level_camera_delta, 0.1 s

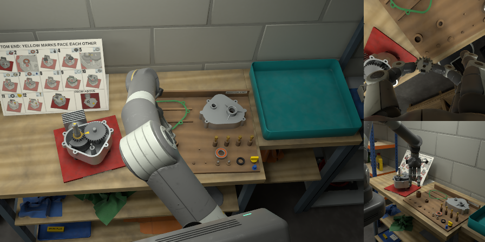R -71 1260 764, 1 100 0, 83 -1 -56, 37, tips 0 -31 158, 30 95 177, 0 29 160, -30 94 176. Base. Camera 1441, 4 84 54, 100 -4 0

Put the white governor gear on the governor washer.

R442500492500476501485t500504498m500493498r500500500 B500500500
